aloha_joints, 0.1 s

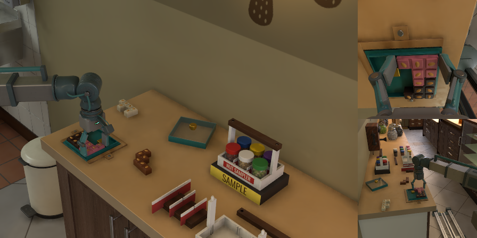R joints -44 94 102 102 0 -94 45, 525 462 28, 0 0 -100, -1 -100 0, 73. Torso joints 599. Base. Camera 1672 -304 1023, -59 60 -54, 70 71 2
[-0.772, 1.642, 0.102, 0.102, 0.000, -1.641, 0.786, 0.76, 0.599, 0.000, 0.000, 0.000]

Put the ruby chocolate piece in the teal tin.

[-0.772, 1.643, 0.102, 0.102, 0.000, -1.641, 0.786, 0.89, 0.599, 0.000, 0.000, 0.000]
